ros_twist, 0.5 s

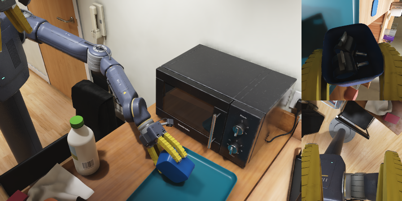R 311 -191 1398, 0 0 -100, -11 -99 0, 110. L 837 -270 1012, 67 -55 -50, 48 -19 86, 90. Camera 861 -839 1738, -14 78 -62, 99 17 -1

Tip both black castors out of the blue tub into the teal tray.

right_twist: {linear: {x: 0.000, y: 0.000, z: 0.000}, angular: {x: 0.00, y: 0.00, z: 0.00}}
right_gripper: {position: 0.110}
left_twist: {linear: {x: 0.035, y: 0.028, z: 0.022}, angular: {x: -0.48, y: 0.39, z: 0.36}}
left_gripper: {position: 0.086}
